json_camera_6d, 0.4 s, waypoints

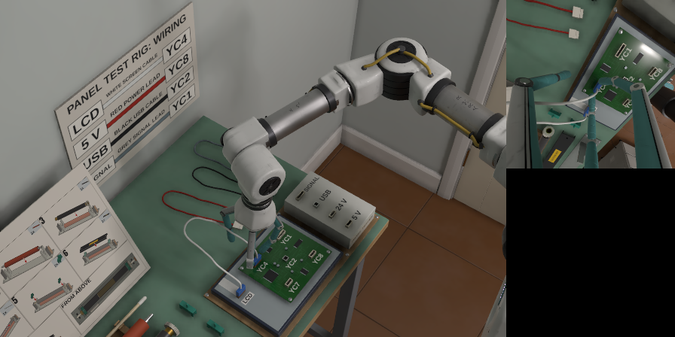R -5 179 1618, -6 59 81, 80 51 -32, 54, tips 0 -51 199, 20 14 201, -20 15 201. Base. Camera 1437, 0 -63 -78
{"arm": {"position": [-0.005, 0.179, 1.618], "rotation": [0.598, -0.627, 0.499, 0.800, 0.510, -0.317], "gripper": 0.054, "thumb": [0.000, -0.051, 0.199], "index": [0.020, 0.014, 0.201], "middle": [-0.020, 0.015, 0.201]}, "base": [0.000, 0.000, 0.000]}

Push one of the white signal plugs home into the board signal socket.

{"arm": {"position": [-0.004, 0.175, 1.612], "rotation": [0.598, -0.627, 0.499, 0.799, 0.510, -0.317], "gripper": 0.054, "thumb": [0.000, -0.052, 0.200], "index": [0.021, 0.013, 0.200], "middle": [-0.021, 0.012, 0.200]}, "base": [0.000, 0.000, 0.000]}
